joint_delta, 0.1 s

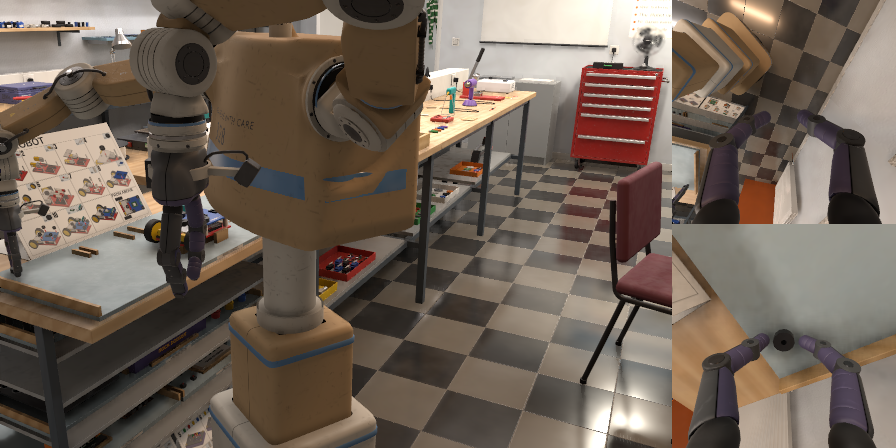R joints 80 49 -120 45 -57 21 4, 401 -560 26, 0 0 -100, 1 100 0, 34, tips 0 -25 146, 0 25 146. L joints 141 46 -123 127 -74 30 37, 308 307 301, 0 0 -100, 63 78 0, 31, tips 0 24 146, 0 -23 147. Torso joints 606. Base. Camera 535 954 588, -52 -79 -32, -84 55 2

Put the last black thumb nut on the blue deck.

R501502501504500497501501t500501500i500500501 L500500500500500500500501t500500500i500500500 B500500500
